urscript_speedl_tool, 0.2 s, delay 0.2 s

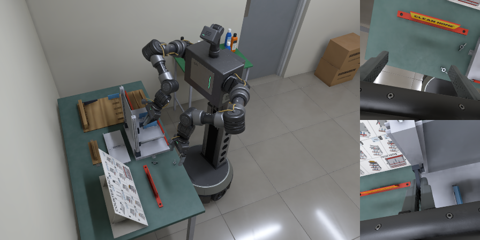R -176 1266 1205, -53 82 -21, -38 -1 93, 5. L 14 1321 1001, -25 95 -19, -41 7 91, 110. Base. Camera 2428, 2 72 70, 100 -3 0

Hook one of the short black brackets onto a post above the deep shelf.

speedl(in_tool([0.000, 0.000, 0.000, 0.00, 0.01, 0.01]), a=5) # right
rq_move(255) # right
speedl(in_tool([0.000, 0.000, 0.000, 0.00, 0.00, 0.00]), a=5) # left
rq_move(0) # left
set_base([0.000, 0.000, 0.00])
